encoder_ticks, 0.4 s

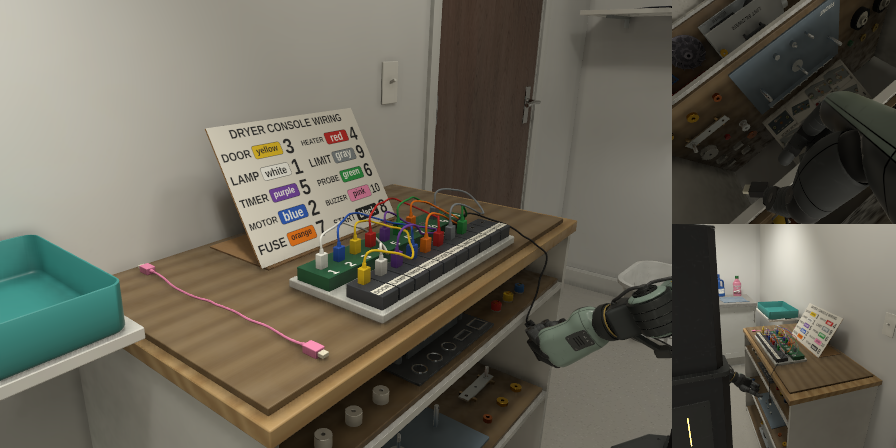R joints 33 -4 72 -60 -62 -13, 250 -358 688, -73 -62 -29, 65 -49 -58, 16, tips 20 31 149, 20 81 150, 8 53 90, -13 49 79. Torso joints 697. Base. Camera 1303 -68 1267, -74 -59 -32, -63 78 0
2418,2000,2869,1362,1339,1903,16,20,31,149,20,81,150,8,53,90,-13,49,79,697,0,0,2048

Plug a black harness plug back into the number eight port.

2459,2004,2859,1349,1378,1887,17,20,32,149,20,81,150,8,53,90,-13,49,79,697,0,0,2048
